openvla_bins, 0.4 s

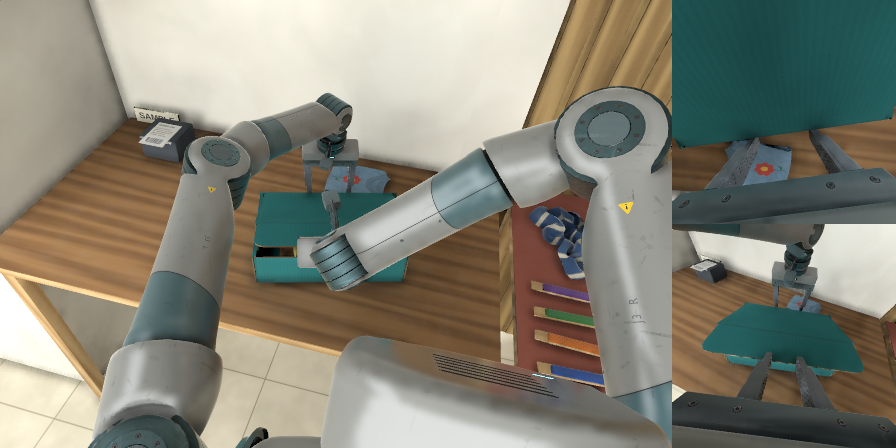R -5 41 869, -5 -3 100, 100 0 5, 43. L -18 -87 1159, -4 56 82, -100 0 -5, 90. Base. Camera 840, 3 -71 -70

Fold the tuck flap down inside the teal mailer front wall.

128 128 129 128 127 128 87 128 128 128 128 128 128 178 128 128 128
